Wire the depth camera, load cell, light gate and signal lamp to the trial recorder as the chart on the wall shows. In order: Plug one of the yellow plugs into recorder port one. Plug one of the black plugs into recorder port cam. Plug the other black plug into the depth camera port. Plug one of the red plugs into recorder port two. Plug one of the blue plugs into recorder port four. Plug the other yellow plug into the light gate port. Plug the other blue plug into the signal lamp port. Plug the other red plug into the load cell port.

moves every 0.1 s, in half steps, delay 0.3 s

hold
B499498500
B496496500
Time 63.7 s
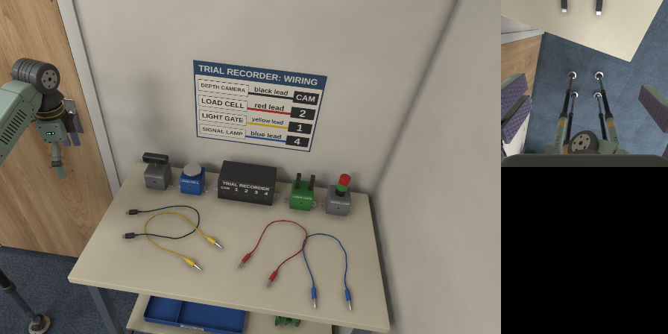C541 R389659426500600500520500402120e357641353

B495494500
hold
B500497501
B502496503
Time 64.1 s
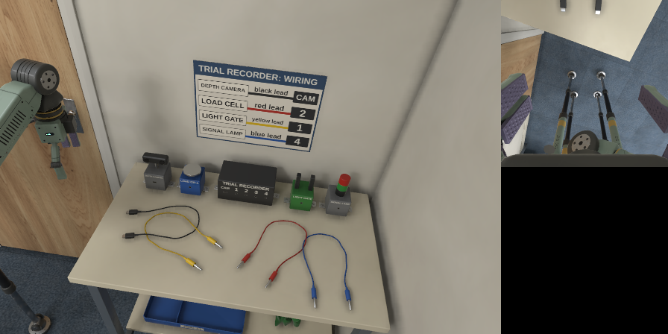C541 R388659425500600500520500402120e357641352

B503493505
B504490506
B505488508
B506485510
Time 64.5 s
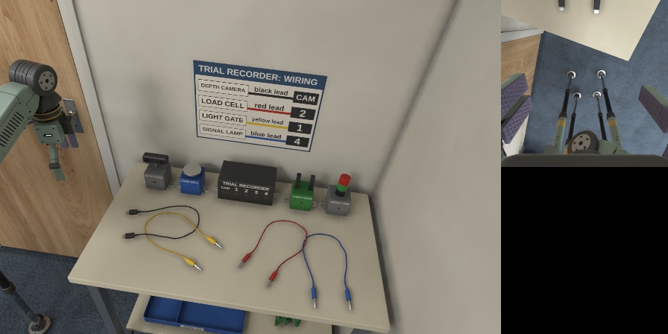C541 R388659424500600500520500402120e357641351

B507482512
B508479514
B509477516
B510475517
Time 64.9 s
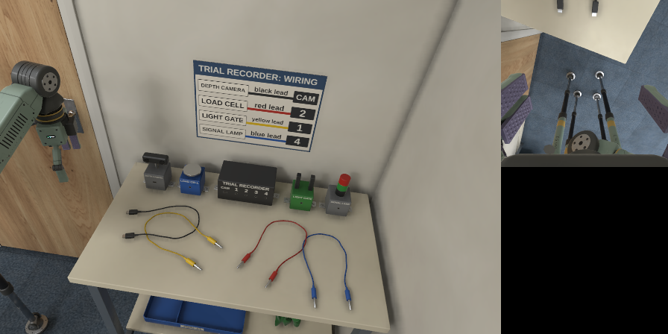C541 R391659422500600500523500403120e360641349

B511473518
B513470520
B513468521
B514466523
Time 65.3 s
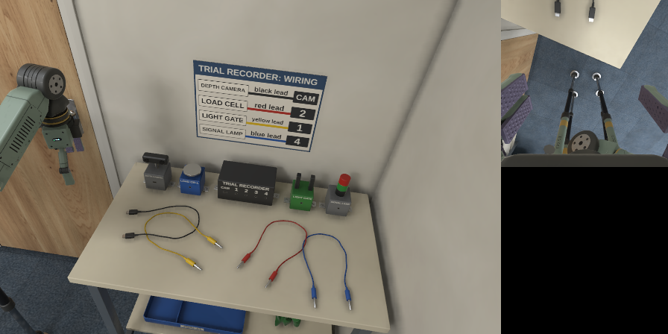C541 R395659420500600500527500404120e368641346

B515464525
B516462526
B517460527
B517459527
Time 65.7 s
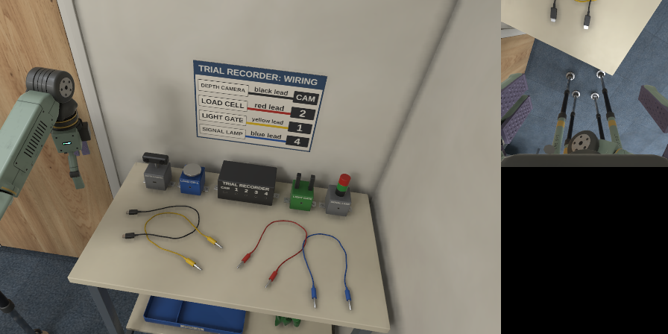C541 R401659417500600500533500406120e378641341

B518457529
B518456530
B519456530
B519454531
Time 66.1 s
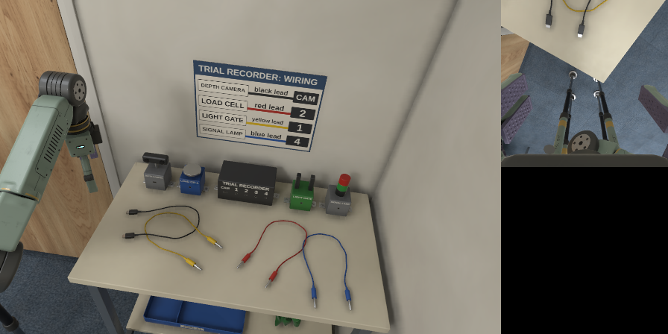C541 R409659413500600500540500408120e392641336

B519454531
B520453532
B521453532
B520453532
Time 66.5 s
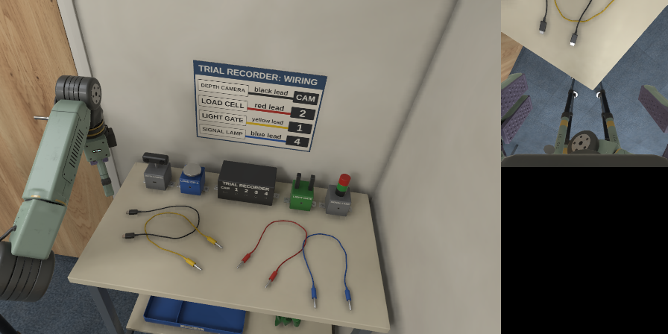C541 R418659411500600500548500412120e408641332

B520451533
B520452532
B520452532
B520453532
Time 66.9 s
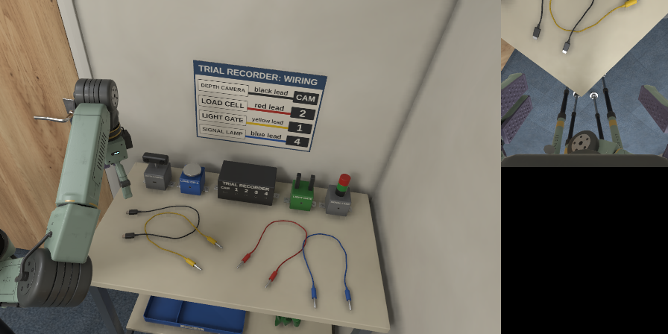C541 R428659409500600500556500417120e425641330

B520454532
B520454531
B519455530
B518456530
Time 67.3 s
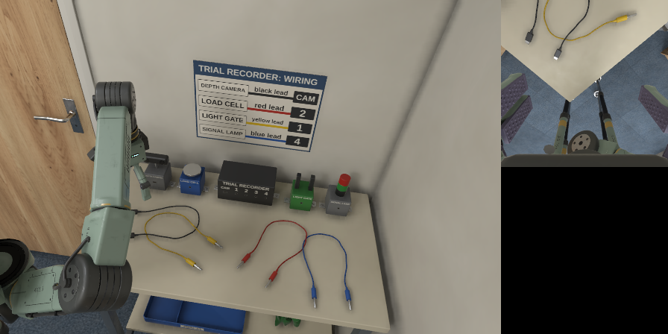C541 R438659407500600500563500423120e442641329

B518457529
B518458528
B517459528
B516461527
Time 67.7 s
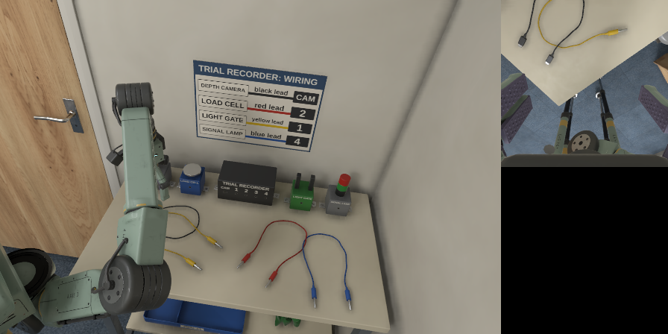C541 R448659407500600500570500429120e459641329

B515463525
B515465523
B514466523
B513468522
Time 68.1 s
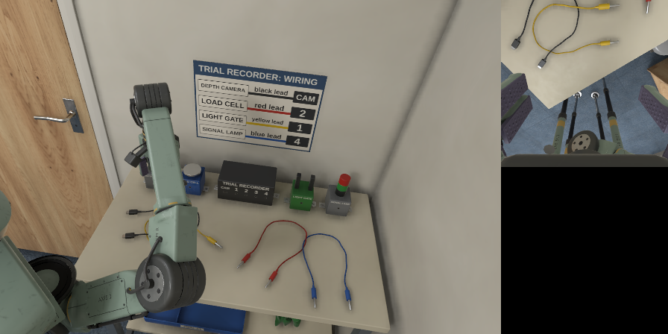C541 R457659408500600500575500434120e474641331

B512470520
B511473518
B510476516
B509478515
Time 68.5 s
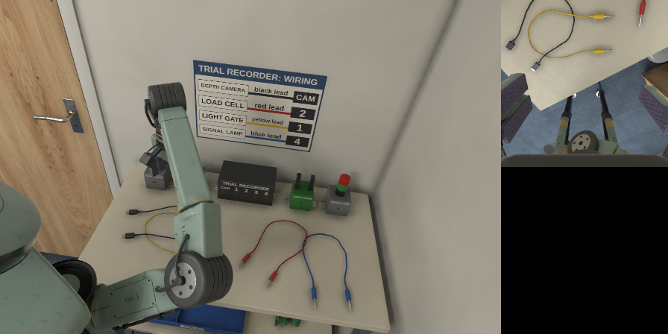C541 R464659409500600500579500439120e486641333

B508481513
B507483511
B505486509
B504488508
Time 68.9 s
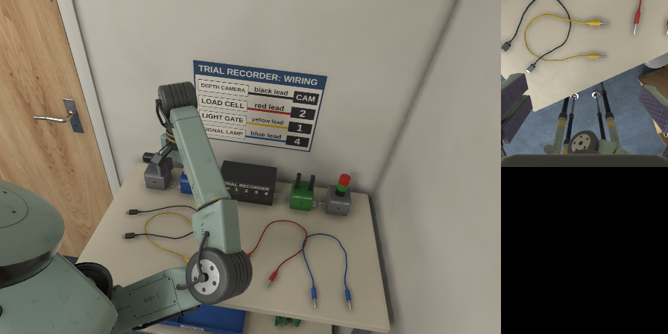C541 R469659410500600500582500443120e495641335

B503491506
B503494504
hold
hold
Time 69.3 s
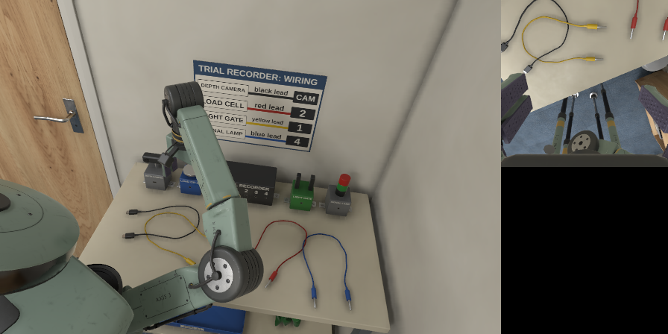C541 R471659410500600500584500445120e500641337

hold
hold
hold
R501504499500518500460e500500497
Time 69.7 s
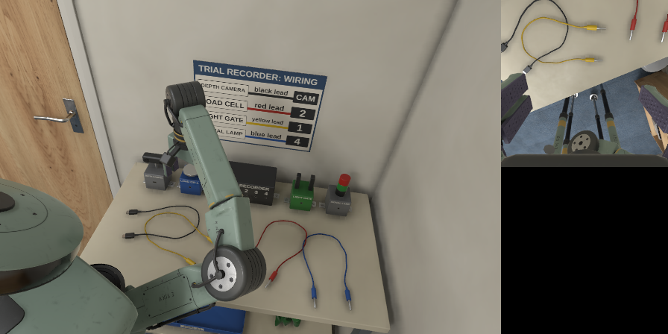C541 R472659410500600500584500446120e502641337

R499506499499540501460e500500497
R483510505498558510460e500500497
R460510515501566521460e504504502
R427506529504568537460e522530524
R401496537503566551460e535552541
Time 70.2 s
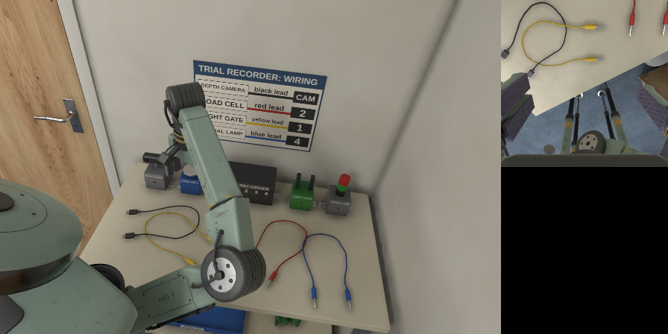C541 R472659410500600500576500435114e502641337

R386482542500564562460e538560550
R385468540496562566460e535562550
R391454538490556569463e529564552
R398442537484552572500e521552541
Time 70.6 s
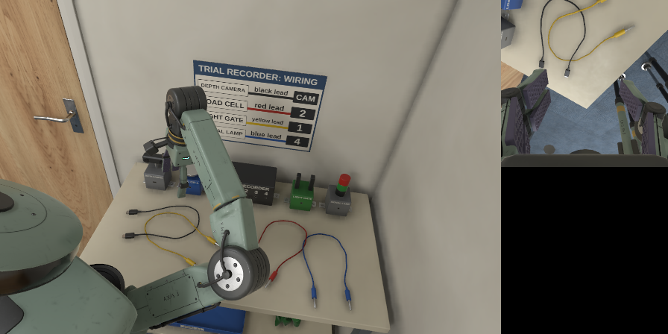C541 R459660415478597506537514408079e505646341

R411430539480550573500
R421422538477548573500
R436416540471546572500
R449412545469544572500
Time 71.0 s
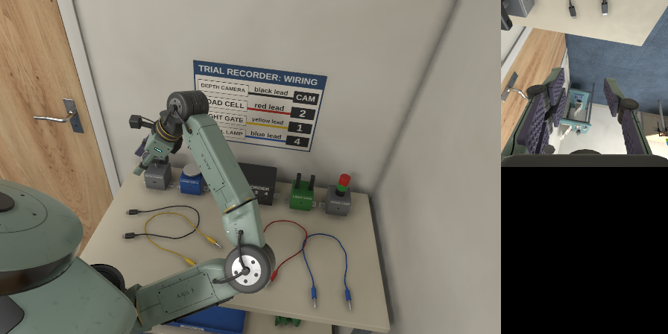C541 R436652424440578517489513402042e511657350

R464410547467542574500
R477410549464538574500
R494412552462536573500e501496483
R505418555460534572500
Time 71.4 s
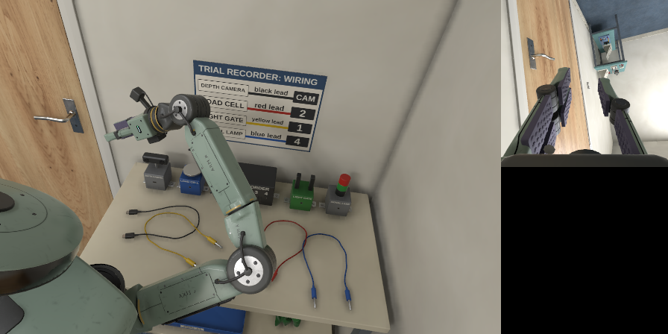C541 R422635432416547529458480412033e511658351

R520424557457534572500
R533432559456534573500
R544442563456532573500
R553454563456530573500
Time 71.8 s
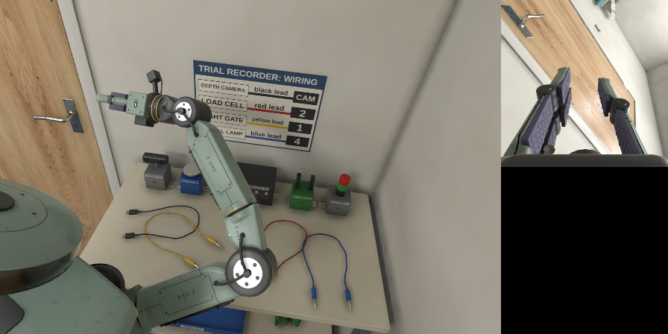C541 R420618442411512544459437435033e511657348

R561468563455528572500
R568480562453528570500
R572492561453528570500
R575504558455526569500
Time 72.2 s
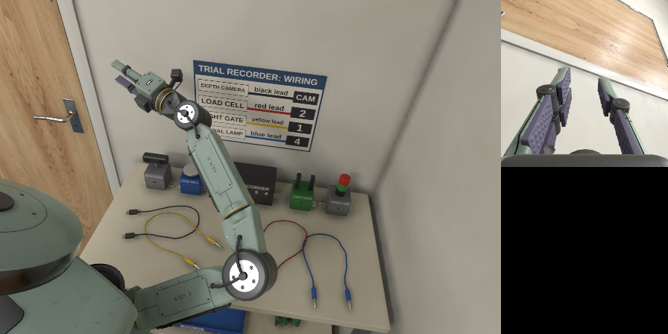C541 R428605455423486563490406467033e510654344

R570516550461524561500
R563524539467520552500
R554526532470518547500
R546524526474516540500e485480489
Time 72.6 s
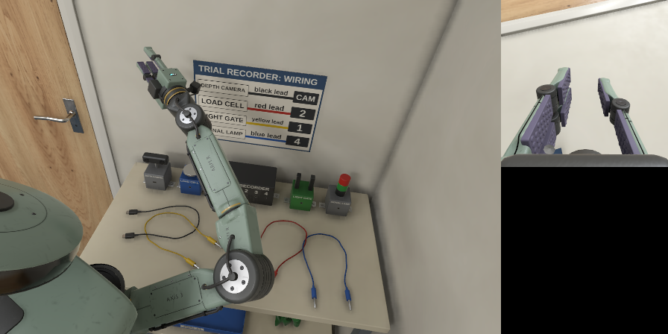C541 R442603467446477581535406497033e506648338

R535524520479514530500e492490494
R530528515480512526500
R530528515480510526500
R529524514482510528500e501500501
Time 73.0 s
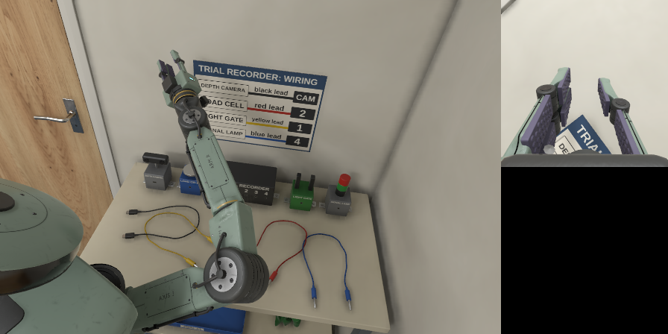C541 R453608474464480591565424509033e503643335

R539538516476516539500e518524513
R556564519465522554500e538558530
R566590518456528565500e550584549
R562604511455532569500e551598559
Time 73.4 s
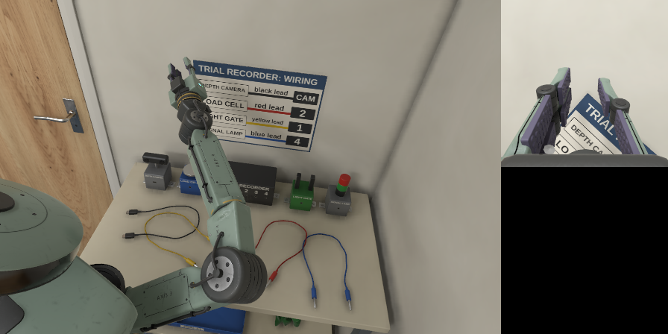C541 R460613477475487596579440513033e502642335

R554612499453534567500e540590555
R550618489453536567500
R543622479452538566500
R535620468452542563500e499494493
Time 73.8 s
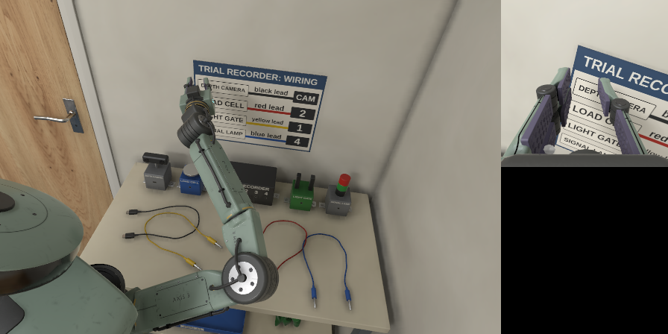C541 R472630480494508600598481507033e512658343

R526622454451544562500e495486491
R519624444449546560500e496488490
R510622434449548557500e496488493
R502618425450550554500e496488493
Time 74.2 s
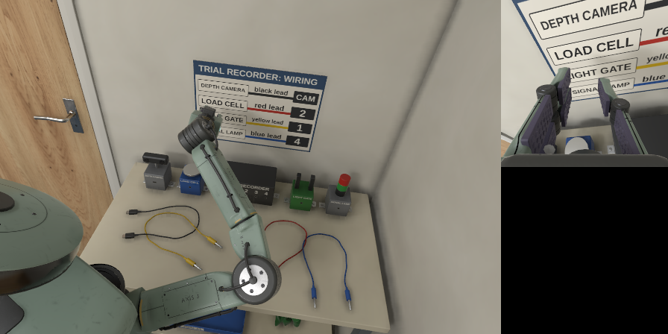C541 R481654476508540591595526480033e514665347

R495610415448552550500e500500500
R490604406448556547500e505518509
R484594403447558543500
R480586396446562539500
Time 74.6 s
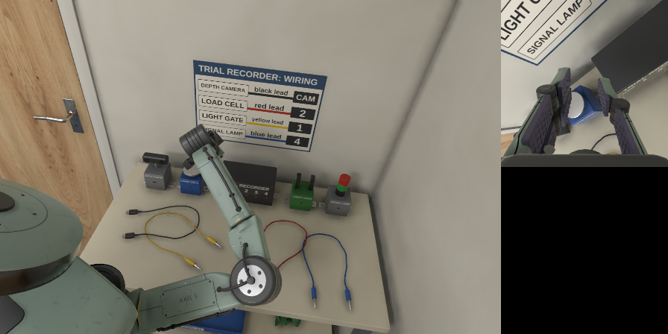C541 R483679463511573568565546440033e514663344

R481572403451564532500
R484568412455570528500e493480490
R490562433464574520500
R496558452475576512500
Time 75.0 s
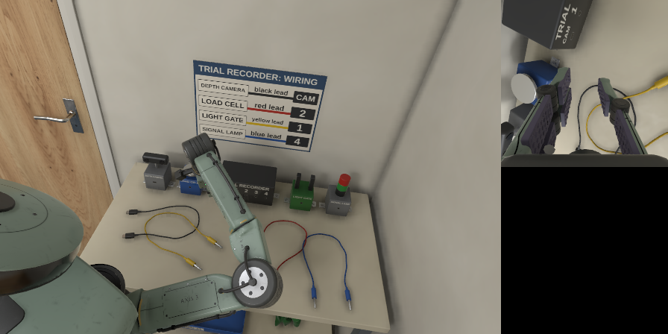C541 R480699443506594533519532407033e515665344

R499550466481570506500e506514503
R500540476487556504500e508522506
R501526486491536502500
R502512493497518500500
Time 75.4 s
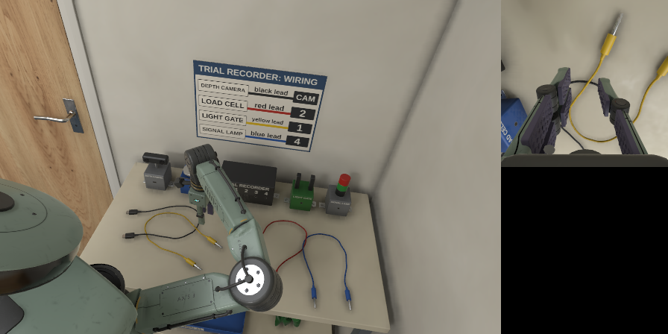C541 R477713428501600507465507406033e513662342

hold
R500500500500500500500
hold
R504506496
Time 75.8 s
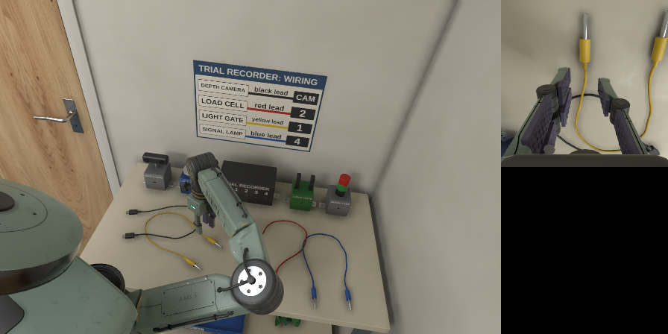C541 R478718424500600500440500420033e515664342

R515518489
R520530484
R522540483500498500489
R518540487
R510532493
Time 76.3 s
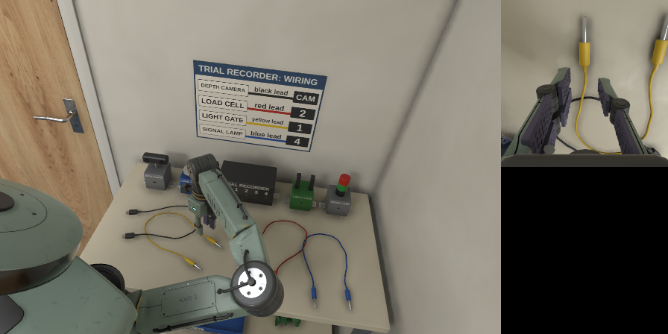C541 R479720423500600500440500420033e515665341

R503520497
R500508500
hold
R500500500500500500478
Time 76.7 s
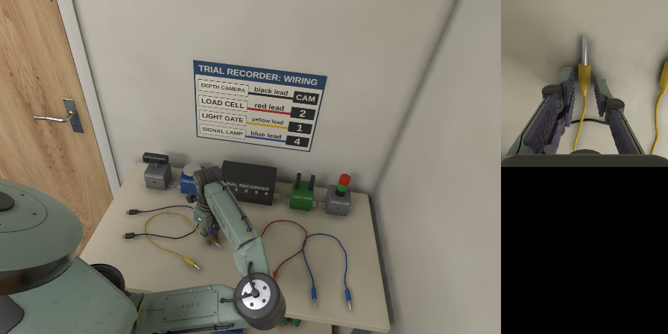C541 R482728421500600500441500420022e516670337

hold
hold
hold
hold
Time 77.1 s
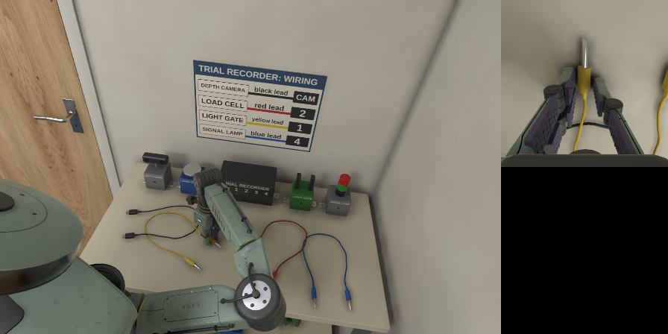C541 R482729421500600500441500419020e517670337

hold
hold
hold
hold
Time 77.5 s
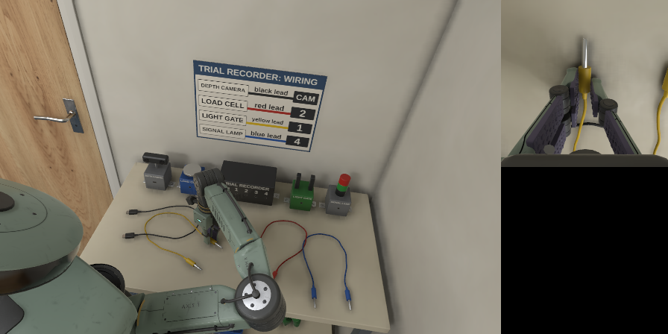C541 R482729421500600500441500419013e517670337

hold
R501480501500496500500
R501458501500488500500
R504444504500466500500
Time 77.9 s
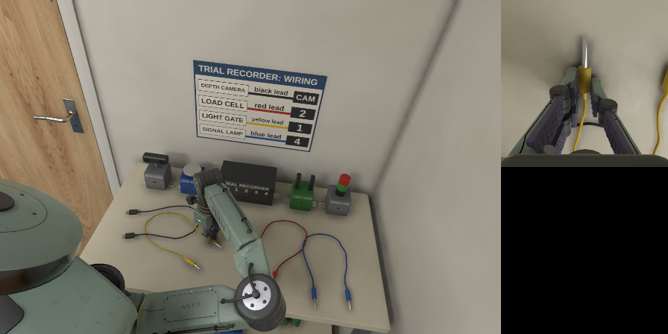C541 R482729421500600500441500419012e517670337

R507442507500444500500e497492511
R512446516500430500500e499498520
R516456520499426499500e502506528
R520468525499424499500e504516531
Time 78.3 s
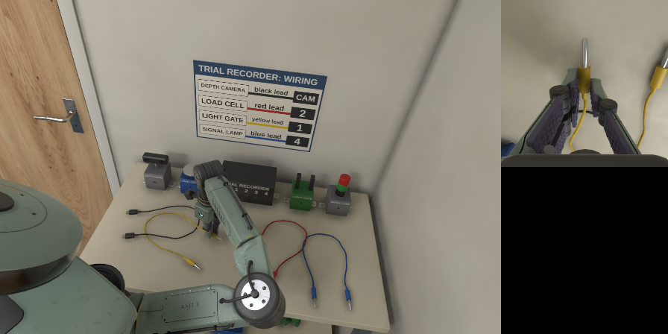C541 R483720421500600500455500411012e516669337

R524476529500422500500e502512531
R524484532500424500500e496492525
R525492534500424500500e496492525
R525498534501424499500e500508527
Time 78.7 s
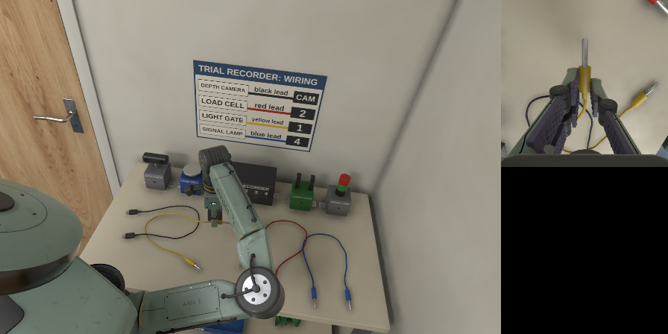C541 R487712426500600500506500400012e516670342

R527502535501422499500e499504525
R528506537501422499500e495494524
R527510538500424500500e496502528
R525516539500426500500e500520535
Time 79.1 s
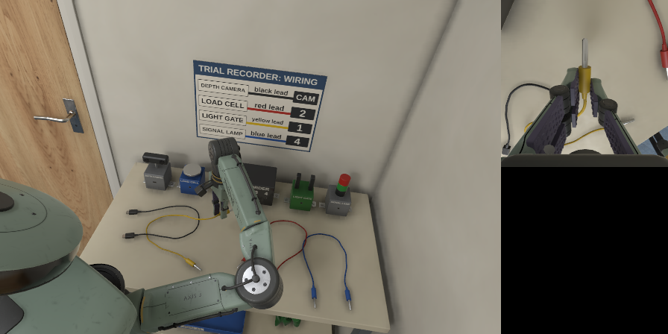C541 R492710433499600500557500418012e516670347

R522524539501430499500e501526534
R517530536501438499500e498506524
R513534532501450499500e495496518
R509530524501470499500
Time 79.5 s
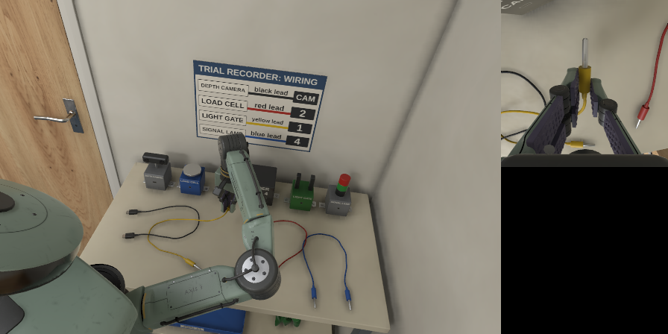C541 R497713440499600499591500458012e516672354

R503528519
R501516510
R500506503500500500500
hold
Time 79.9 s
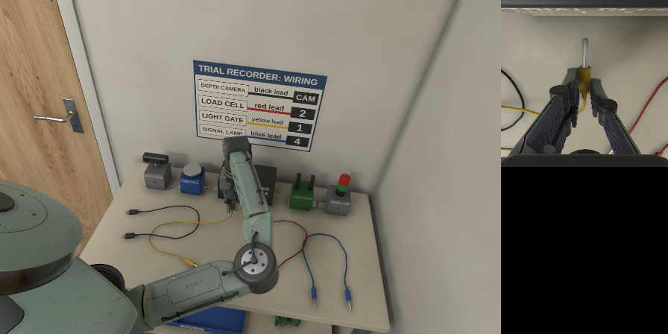C541 R500719446500600500599500487012e515673359

hold
R500500503
R500500506
R501500510
R501498513
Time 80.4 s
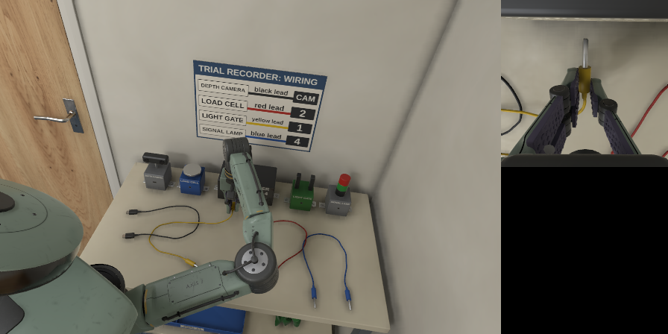C541 R500721447500600500599500488012e515674360

R501498513
R501500510
R502500511
R502500511
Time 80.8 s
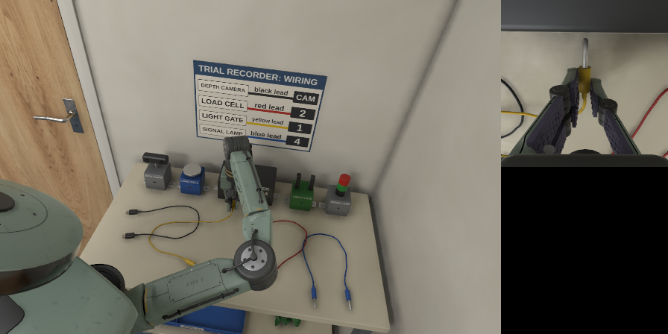C541 R500720449500600500599500487012e515675361

R501500513
R501500510
R502500511501500499500
R502500511
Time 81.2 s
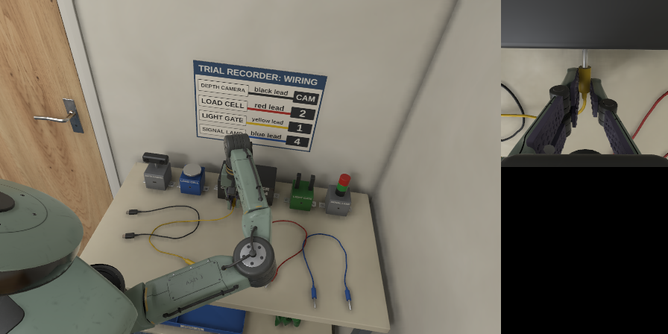C541 R500720452500600500599500487012e514675364

R502500511
R501500513
R502500514
R504500516
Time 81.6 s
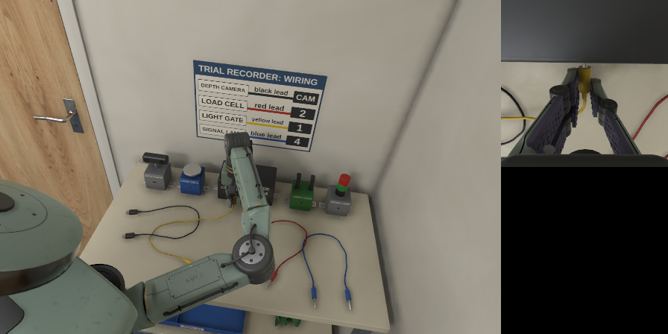C541 R501720454500600500599500488012e514675366

R502500514
R502500517
R502500520
R503500524e494494514
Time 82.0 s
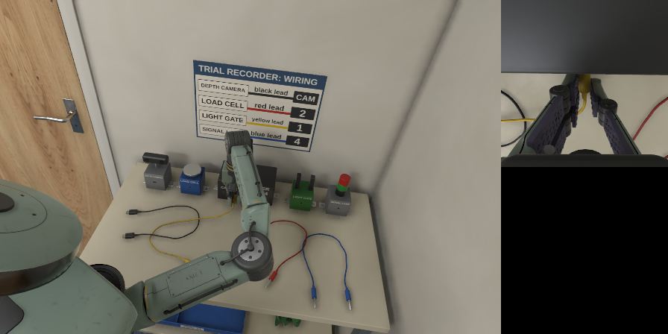C541 R501720455500600499599500488012e513675368

R505500526e492490515
R505498523e494496514
R502498514e497498508
R501498504
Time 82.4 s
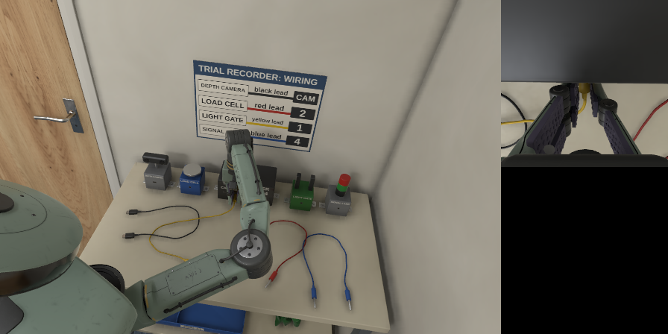C541 R501720457500600498599500488012e512675369

R500498500
hold
R500498497
hold
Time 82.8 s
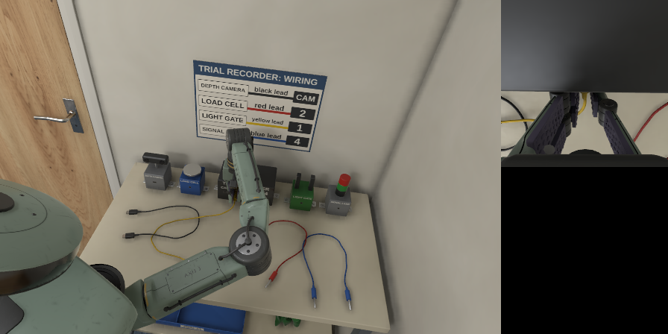C541 R501721459500600499599500488012e512674371

hold
R500500500
hold
hold
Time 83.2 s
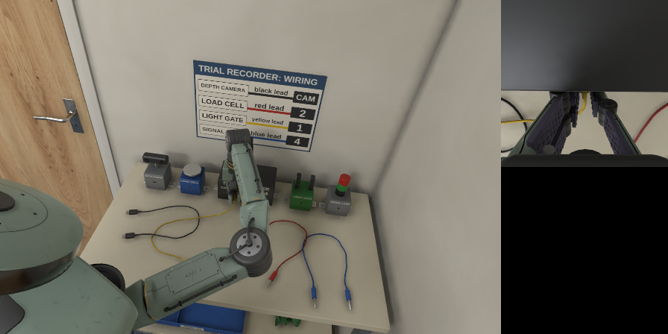C541 R501721459500600500599500488012e512674370

hold
R500500500500500500510
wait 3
R499494499
R493474495
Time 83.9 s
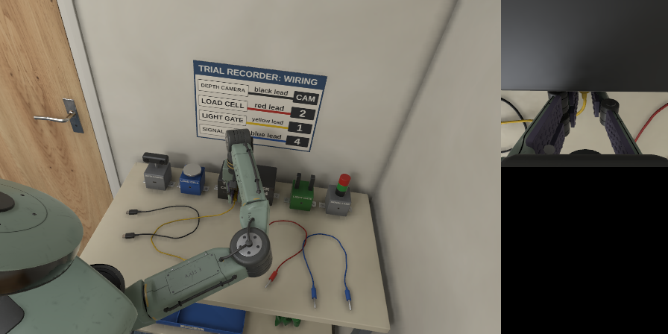C541 R501721459500600500599500488018e512674370

R481456488500494500510
R449452474500476500500
R420464460500458500500e501480480
R402480452499442501500e502488482
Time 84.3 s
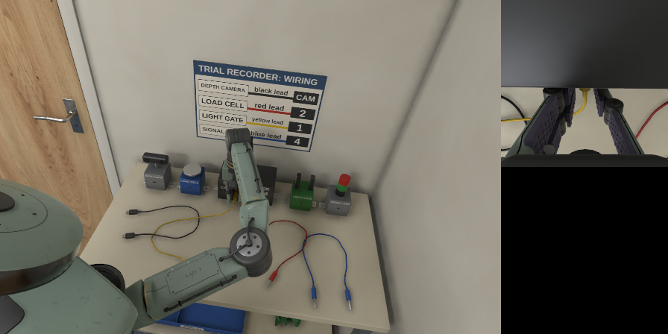C541 R501719458500600500599500488023e512674370

R402492452499434501500
R406500454499428501500
R410502455499426501500e503512503
R413500458499426501500e496488501
